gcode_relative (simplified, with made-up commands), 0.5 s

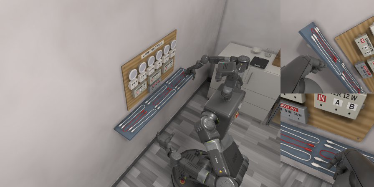R 415 -379 1015, -15 42 -89, 99 2 -15, 41, tips 15 8 125, 15 85 125, 6 43 74, -10 40 66, -21 39 59. L 243 286 1010, 36 -93 -6, -88 -36 32, 96, tips 15 12 123, 21 -106 124, 4 -106 125, -13 -107 122, -28 -104 102. Base. Camera -169 984 2149, 49 -55 -68, -77 -63 -5

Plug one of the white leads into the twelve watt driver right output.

T1 G91 G1 X36.0 Y23.8 Z-68.6 A-0.3 B0.2 C-0.1 S46.9
T1 M100 (thumb) -0.9 -5.8 -1.5
T1 M100 (index) 0.0 6.4 -1.9
T1 M100 (middle) 0.0 1.2 -0.7
T1 M100 (ring) 0.3 -0.2 0.6
T1 M100 (little) -0.3 1.2 -0.3
